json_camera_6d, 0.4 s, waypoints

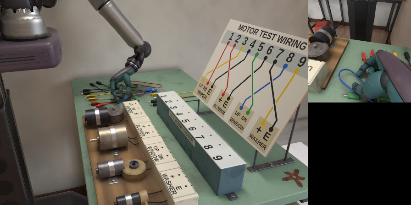R -132 -19 1110, 12 98 -15, -97 9 -21, 8, tips 14 31 124, 15 63 125, 6 44 74, -10 40 66, -21 39 59. Base. Camera 489, 0 -90 -43
{"arm": {"position": [-0.132, -0.019, 1.110], "rotation": [0.188, -0.172, -0.967, -0.975, 0.090, -0.205], "gripper": 0.008, "thumb": [0.014, 0.031, 0.124], "index": [0.015, 0.063, 0.125], "middle": [0.006, 0.044, 0.074], "ring": [-0.010, 0.040, 0.066], "little": [-0.021, 0.039, 0.059]}, "base": [0.000, 0.000, 0.000]}

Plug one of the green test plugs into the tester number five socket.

{"arm": {"position": [-0.102, -0.026, 1.122], "rotation": [0.188, -0.171, -0.967, -0.974, 0.094, -0.206], "gripper": 0.008, "thumb": [0.015, 0.031, 0.124], "index": [0.015, 0.064, 0.125], "middle": [0.006, 0.044, 0.074], "ring": [-0.010, 0.040, 0.066], "little": [-0.021, 0.039, 0.059]}, "base": [0.000, 0.000, 0.000]}
